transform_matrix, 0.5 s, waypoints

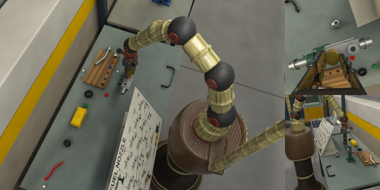R 526 -291 220, 0 0 -100, 34 94 0, 37. Base. Camera 374 526 1556, 2 -46 -89, -97 -23 9
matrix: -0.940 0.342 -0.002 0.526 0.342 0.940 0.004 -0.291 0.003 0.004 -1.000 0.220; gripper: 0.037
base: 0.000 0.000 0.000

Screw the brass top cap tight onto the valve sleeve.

matrix: -0.939 0.343 -0.003 0.527 0.343 0.939 0.005 -0.291 0.004 0.004 -1.000 0.218; gripper: 0.048
